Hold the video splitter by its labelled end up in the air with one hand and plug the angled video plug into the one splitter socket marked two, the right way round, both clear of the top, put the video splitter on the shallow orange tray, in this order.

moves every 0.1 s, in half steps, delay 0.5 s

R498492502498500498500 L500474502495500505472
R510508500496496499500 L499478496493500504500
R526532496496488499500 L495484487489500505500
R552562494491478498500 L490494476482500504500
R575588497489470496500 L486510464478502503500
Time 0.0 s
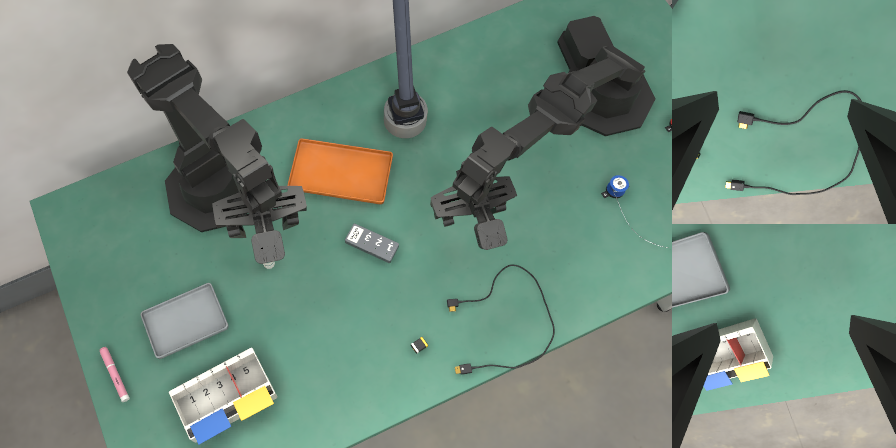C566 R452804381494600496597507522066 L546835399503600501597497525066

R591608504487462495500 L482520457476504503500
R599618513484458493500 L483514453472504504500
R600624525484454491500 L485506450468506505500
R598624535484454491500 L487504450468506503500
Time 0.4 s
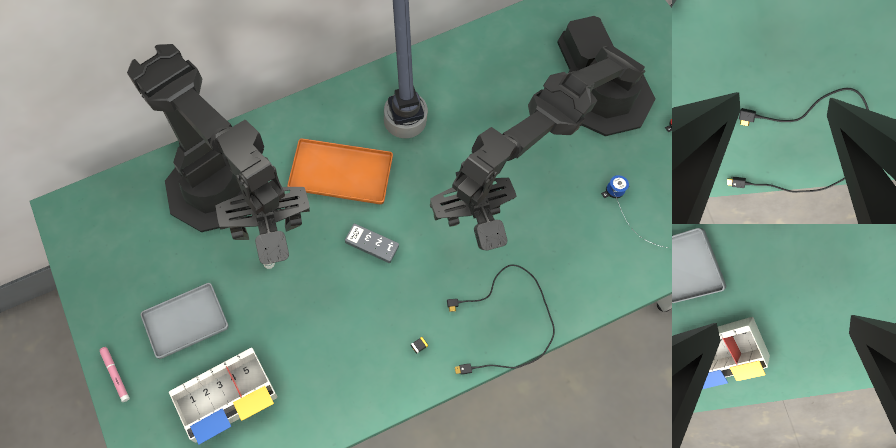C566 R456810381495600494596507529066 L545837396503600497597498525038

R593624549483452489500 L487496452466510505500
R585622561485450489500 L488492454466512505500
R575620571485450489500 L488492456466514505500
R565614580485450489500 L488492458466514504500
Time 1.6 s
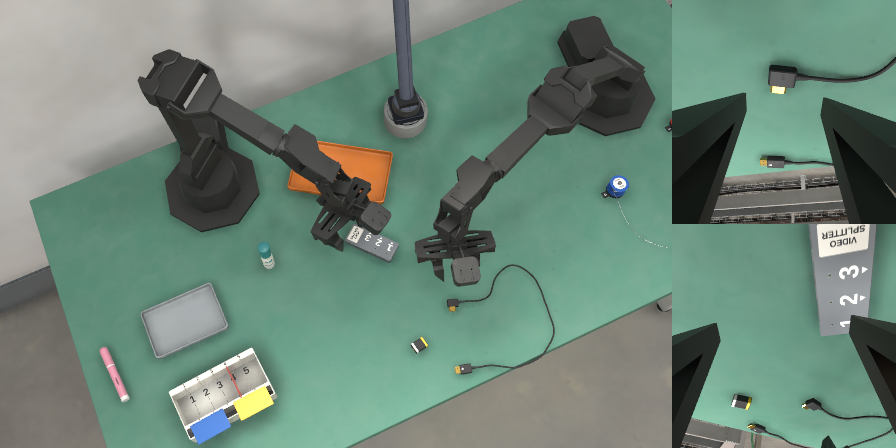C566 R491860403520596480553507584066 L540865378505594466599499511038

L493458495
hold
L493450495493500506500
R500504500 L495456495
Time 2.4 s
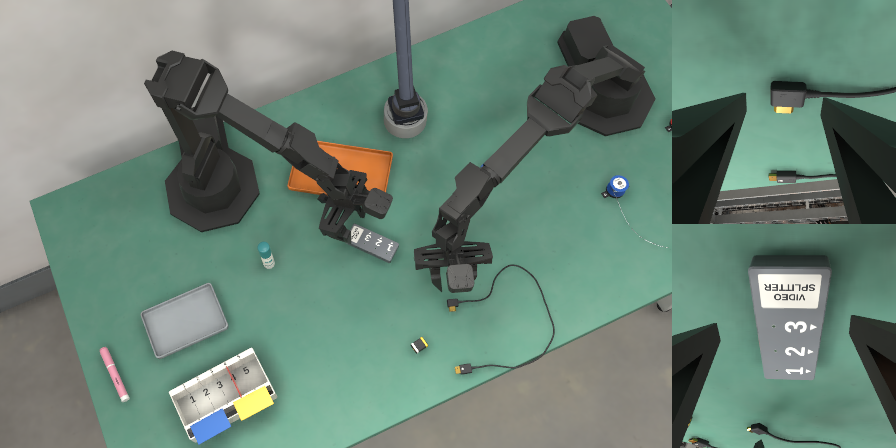C566 R492869410525595481542507590066 L540872376504592461600498506038

R503528495503506497500 L506520490498498500500
R503532495505508495500 L508524488
R503534497505508495500 L507520484497498503500
R503530497 L504510483
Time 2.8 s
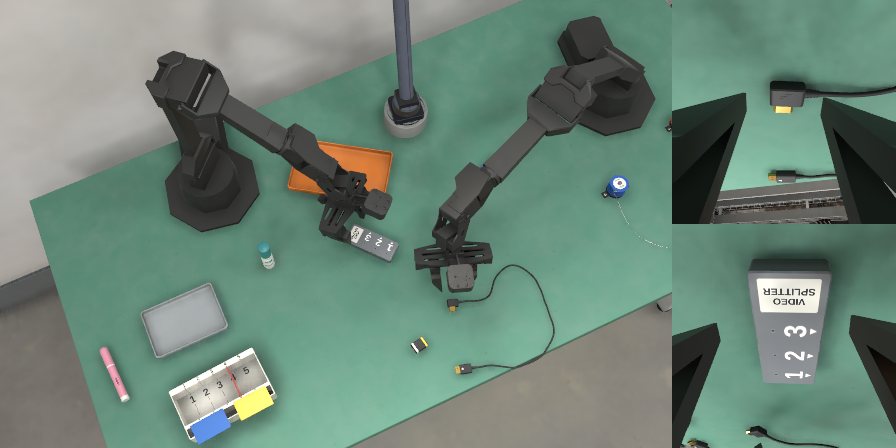C566 R492871410525595481542507590066 L539872376504592460600499506038

R502526498 L503502479
R502518498502504498500 L502496481
hold
hold
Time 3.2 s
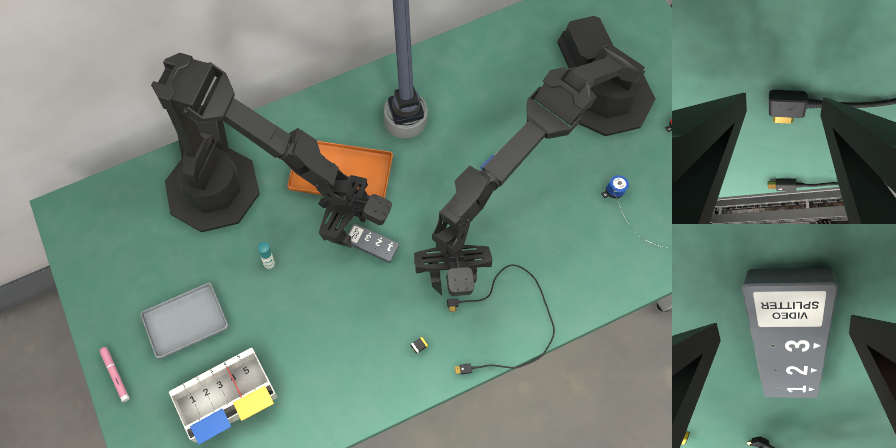C566 R492875409526595482545504589066 L540876375504592460600499506038

L496480491
hold
hold
L496478493497500507500
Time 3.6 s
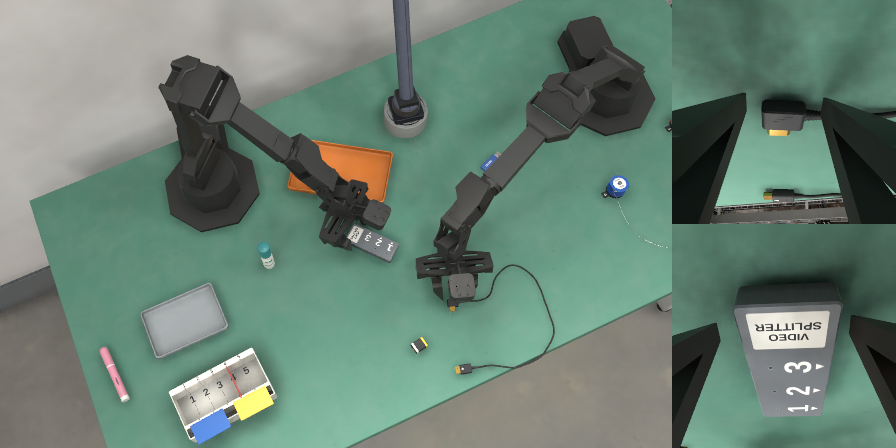C566 R493878409527595483546503589066 L541878373504592460600499507038

L495474495500500508500
hold
hold
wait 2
R500500498500500500460 L497470495497500505462
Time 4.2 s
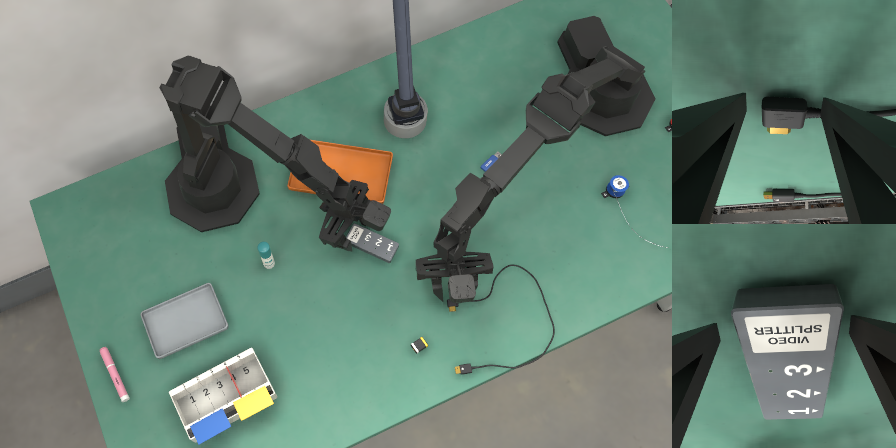C566 R493879409527595483546503589066 L540878373503592460600500507038

R500500498500500500460
R500500498500500500460
R502500498500502500460
R502500498500502498460
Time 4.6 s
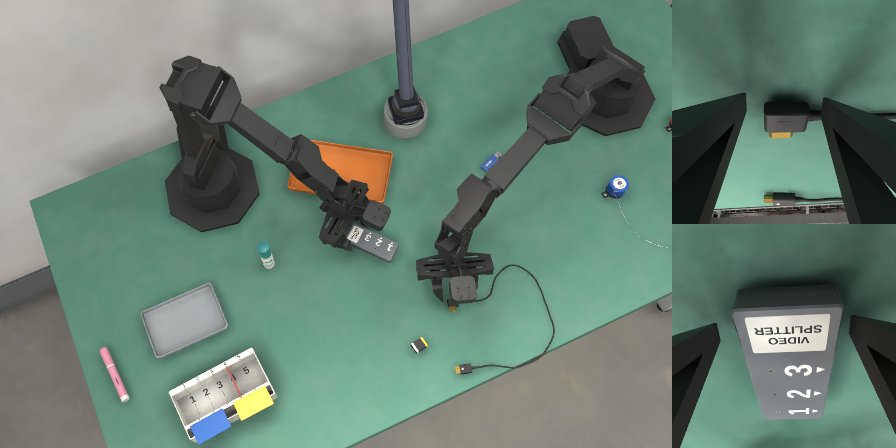C566 R493879409527595483546503589066 L540879373502592462600501507038

R502500498500502498490
R502500498500500500490
R500500500500500500490
hold
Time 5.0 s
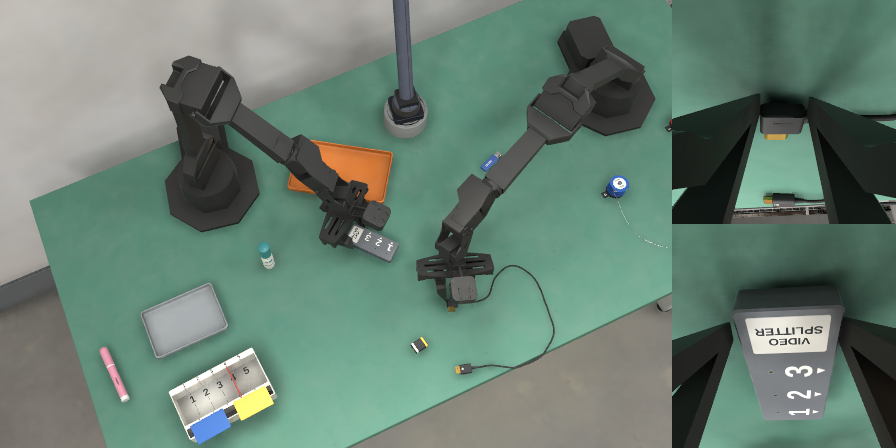C566 R492879409527595483546503589046 L540879373502592462600501507022

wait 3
R506476490500500498500 L503450503497502505500
R514452478502500498500 L509428512497502507500
R523418458505498497500 L515388521502504516500
R534392441511498495500 L515350523509506529500
R538390432521498495500 L503336514516510544500
R536404432532496495500 L493348506525514556500
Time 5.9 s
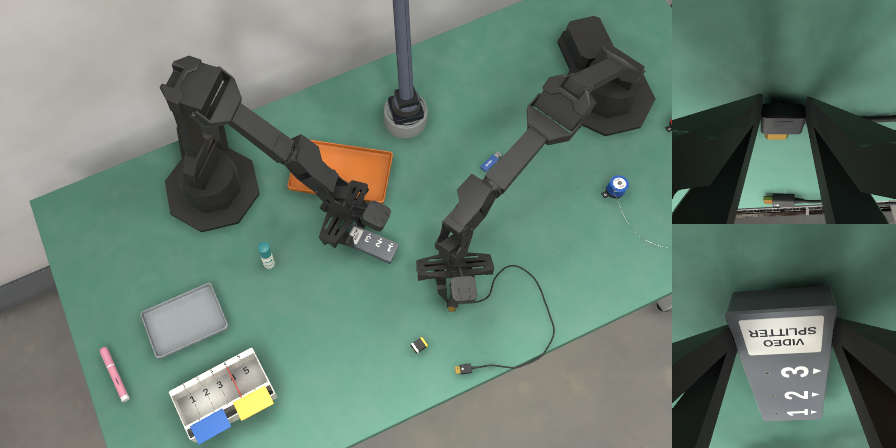C566 R493879409527595483546503589045 L540879373502592462600501507022

R533424437541494489500 L483380498533514564500
R528446442546492484500 L475396487532512571500
R524456443545492473500 L469394482527508576500
R522460444544494466500 L467402483525504576500
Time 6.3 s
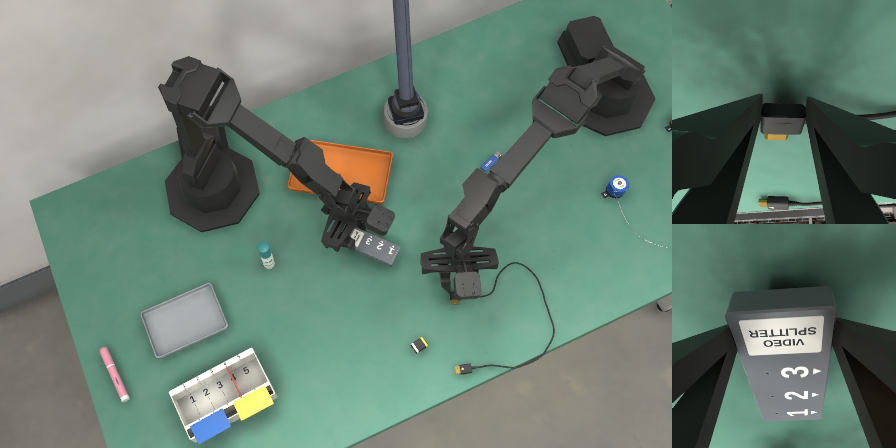C566 R495870403523597489545499589045 L542870378493595470600508503022

R518464445541494454500 L468406485521500577500
R518466445537496445500 L468406485518496578500
R516466443529500436500 L471406488514490579500
R513462440521506430500 L476406493513484577500
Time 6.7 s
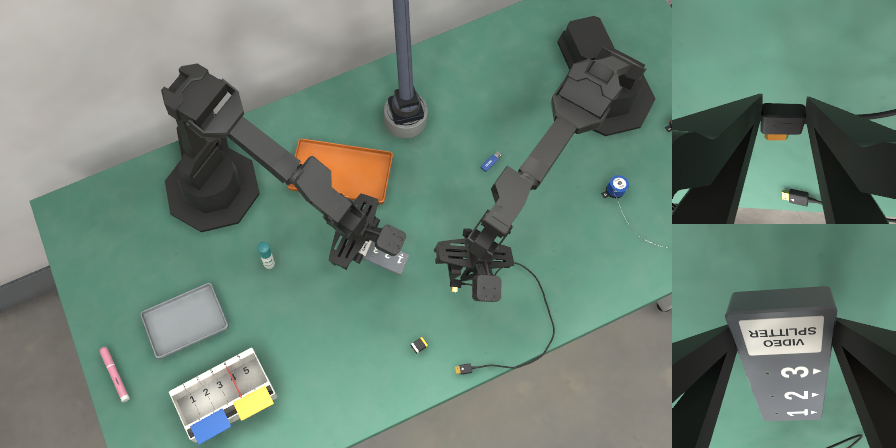C566 R498862394526596512541478588045 L540859378461592491592539501022

R511460440512512426500 L479398499510478574500
R508462443505516423500 L482384500506474570500
R506464443496522425500 L482380504502470565500
R504462444488526427500 L485386505503468561500
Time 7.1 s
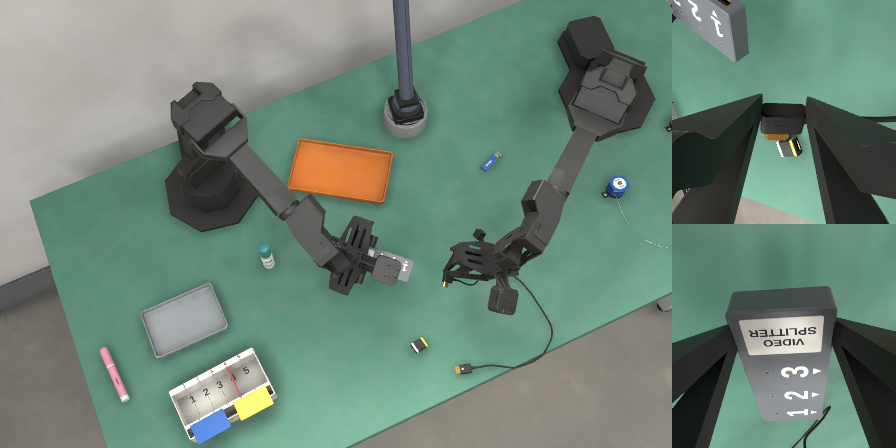C566 R499859389542585533530453583045 L535850377432574501574567507022

R504462444482532430500 L485390507504466554500
R504460444477536433500 L482392512505466550500
R504460444474540438500 L479390515504466546500
R506460445471540445500 L478392513503466542500
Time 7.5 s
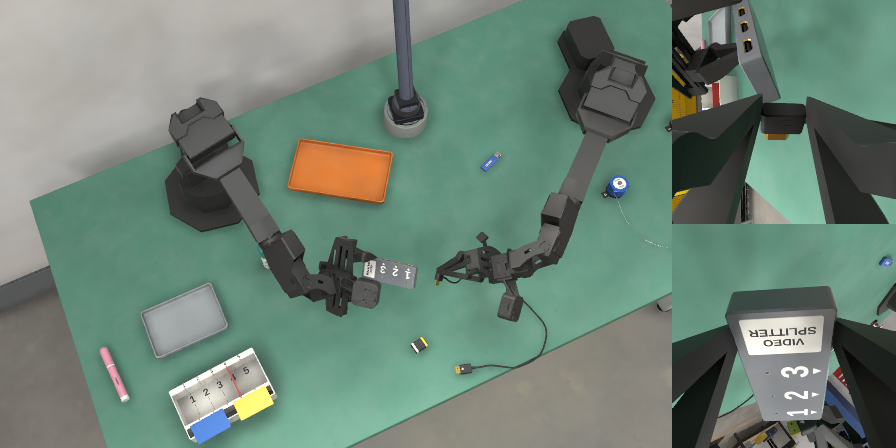C566 R501855382571560538510438578045 L531845377411545499544587521022

R510460444471540453500 L474396510504468536500
R514460446472538459500 L469402507505472530500
R525458447476534466500 L457408501504476526500
R532458450480528474500 L448412497502482520500
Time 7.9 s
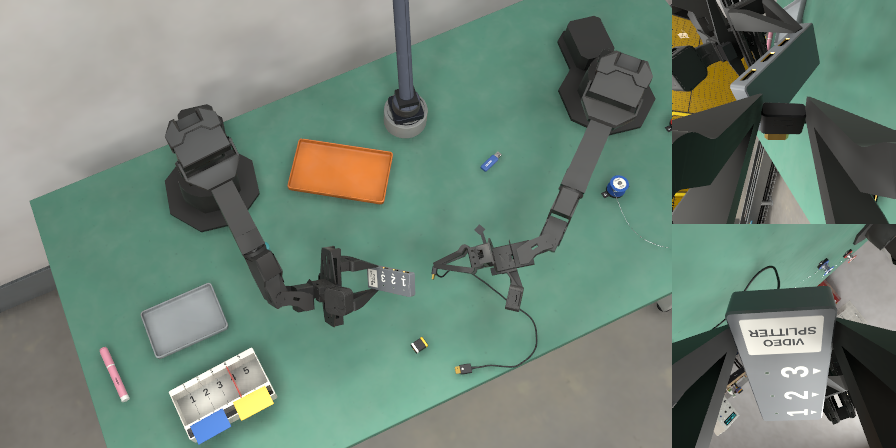C566 R504850374594528521497446584045 L528837377403519483513594533022

R537462457486518483500 L445418494500488516500
R537464463489512488500 L449424491496492511500
R527472473 L463444492
R517478484 L478466495497498505500
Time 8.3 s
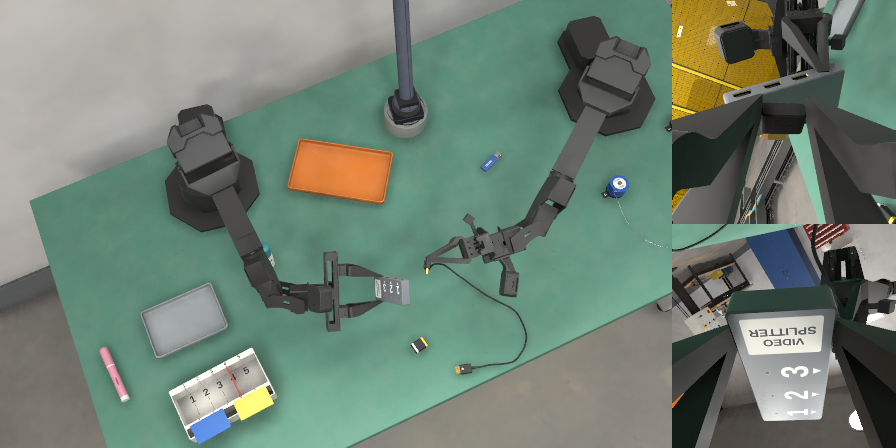C566 R506845367600508502501458591045 L524832377405508469495592538022

hold
hold
hold
hold
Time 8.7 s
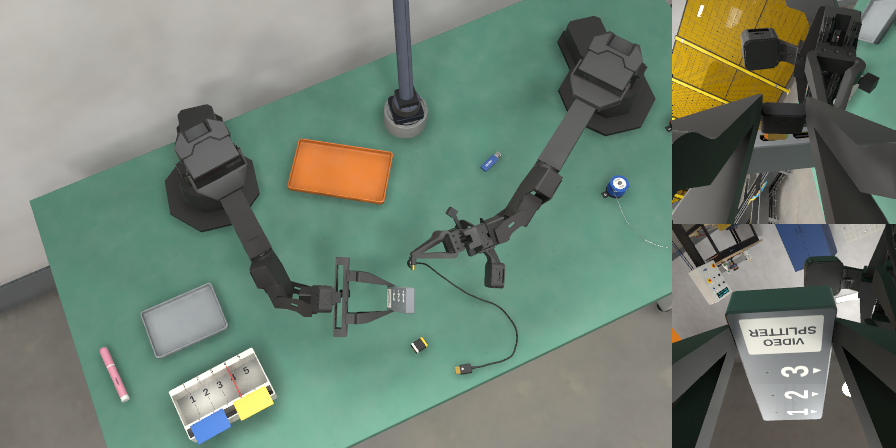C566 R511841361600499492507464593045 L517824377407503463487591539022

R511480504499498494500 L505470493497498507500
R517472511498496490500 L511464485500496508500
R523466519499494488500 L519458477500492510500
R523462521499492488500 L525454474500492510500
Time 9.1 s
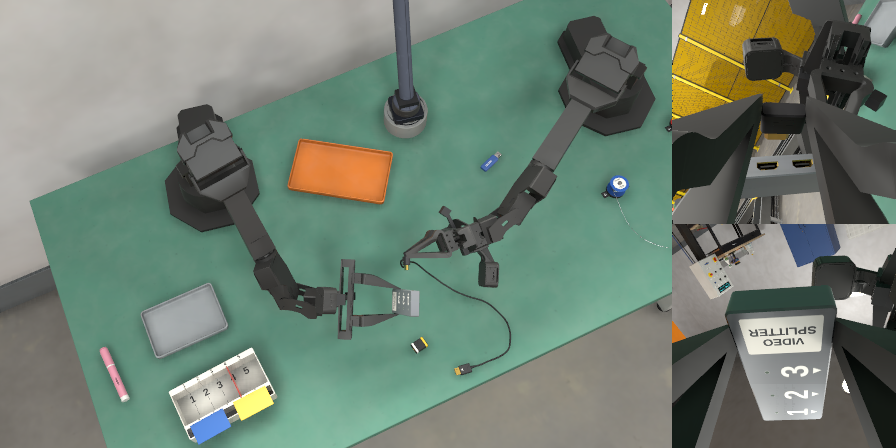C566 R512841361600498491507464593045 L515824376407503462487591539022

R518466516500494490500 L522454479
R512470510
hold
L505456497
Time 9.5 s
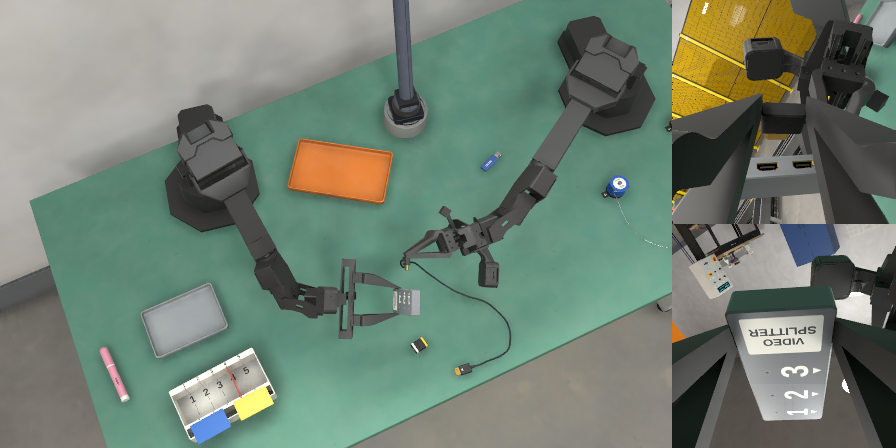C566 R514840362600496493505464593045 L516823375408502461485590540022

L503456497493498506500
hold
hold
R505472503496498493500 L507456496
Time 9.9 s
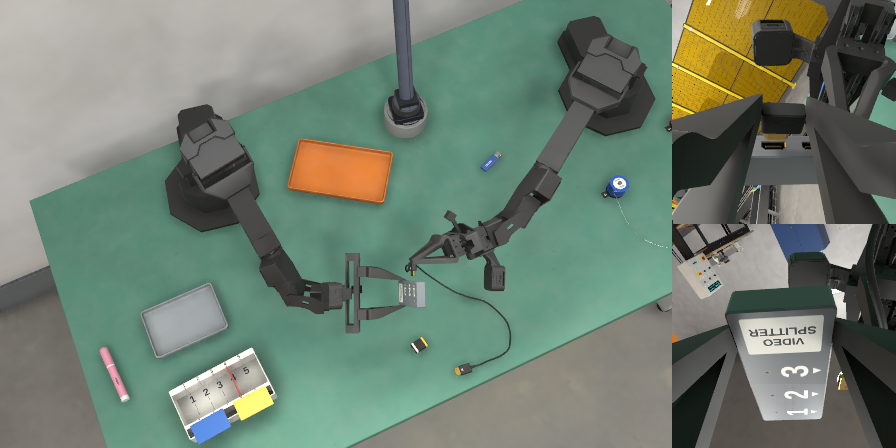C566 R516839364600495495502462593045 L518823373409502459483589542022

R508468508 L511454493495496505500
R511464512494496493500 L514454491
R511464514494496493500 L516452490
R508462510
hold
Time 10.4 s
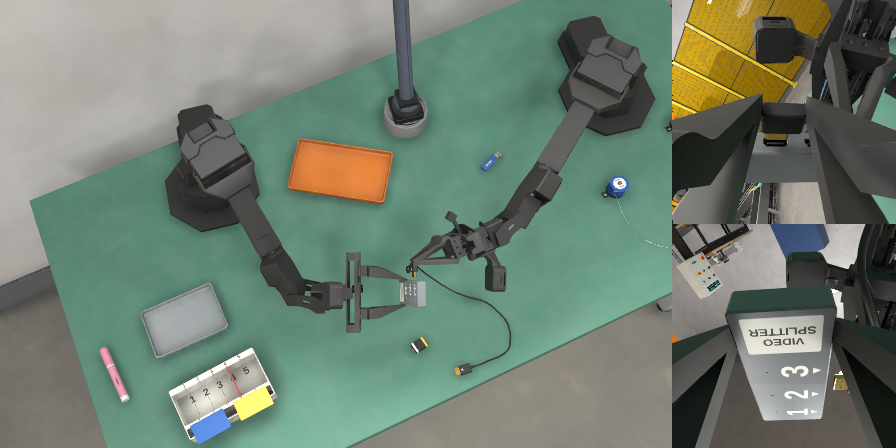C566 R516838364600494495502462592045 L519823372409501459483589541022

L513450495493496506500
hold
hold
hold
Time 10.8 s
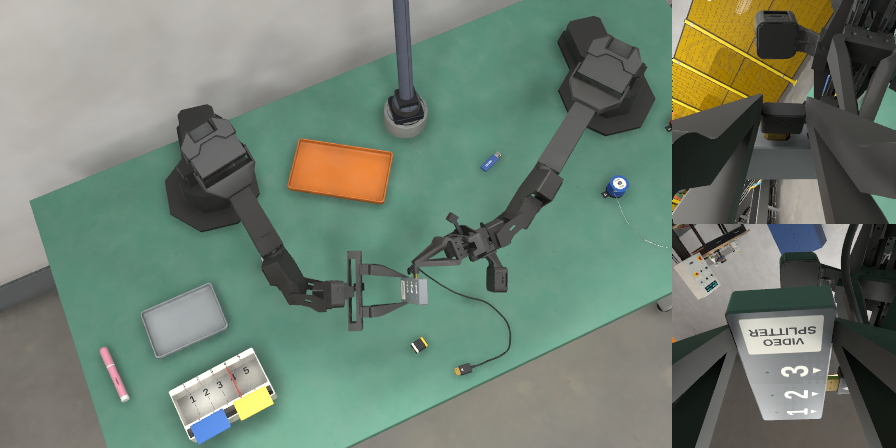C566 R517838365600494496501461592045 L519823372409502458482589542022

R508460517486494493500 L518460490497496505500
R512456524484492491500 L523472483499494504500
R513450532480490492500 L528482477503492503500
R517448537477488491500 L532492470504490501500
R520444543474486492500 L537504465508488500500
R522438551471484490500 L544514459508486500500
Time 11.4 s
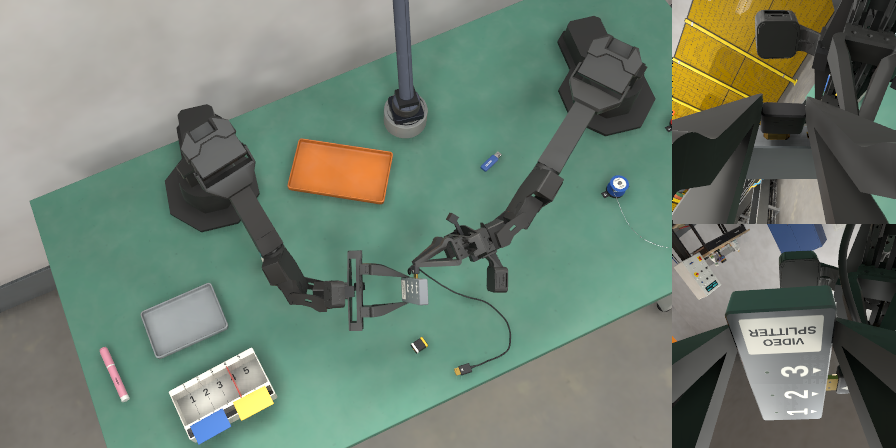C566 R517838365600494496501461592045 L519823371409502458482589542022

R525434556469482489500 L549524454510484498500
R526428562467480489500 L552532449512482497500
R528428561 L552534449
L552532449
